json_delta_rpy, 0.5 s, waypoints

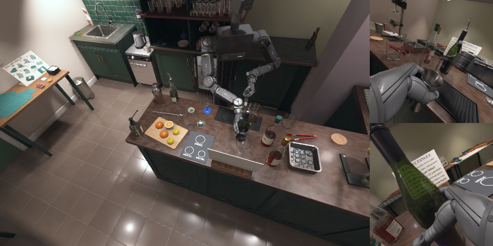R 721 -2 130, 78 52 -35, 55 -83 0, 81, tips 13 -18 99, 18 96 100, 3 96 102, -10 97 98, -23 91 84. L 392 73 128, 45 -75 -49, -86 -52 0, 5, tips 12 -28 104, 19 -47 105, 5 -43 104, -9 -35 47, -18 -35 43. Base. Camera 1430 -316 1141, -61 -8 -79, 0 99 -10

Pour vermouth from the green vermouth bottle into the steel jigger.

{"right": {"position": {"x": 2.2, "y": 1.3, "z": -1.0}, "rotation": {"roll": 0.0, "pitch": 0.1, "yaw": -0.1}, "thumb": {"thumb_x": 0.0, "thumb_y": 6.4, "thumb_z": 3.5}, "index": {"index_x": 0.0, "index_y": -5.6, "index_z": 2.9}, "middle": {"middle_x": 0.1, "middle_y": -10.4, "middle_z": 3.1}, "ring": {"ring_x": 0.0, "ring_y": -9.7, "ring_z": 4.3}, "little": {"little_x": -0.5, "little_y": -6.9, "little_z": 4.4}}, "left": {"position": {"x": -0.1, "y": -0.1, "z": 0.6}, "rotation": {"roll": 0.1, "pitch": 0.0, "yaw": 0.0}, "grip": 0.00, "thumb": {"thumb_x": 1.9, "thumb_y": -8.9, "thumb_z": -2.1}, "index": {"index_x": -0.7, "index_y": 5.7, "index_z": -1.7}, "middle": {"middle_x": -0.2, "middle_y": 1.9, "middle_z": -1.4}, "ring": {"ring_x": -0.2, "ring_y": -0.2, "ring_z": 0.0}, "little": {"little_x": 0.8, "little_y": 1.3, "little_z": 0.1}}, "base": {"forward": 0.0, "left": 0.1, "turn_left": 0.0}}
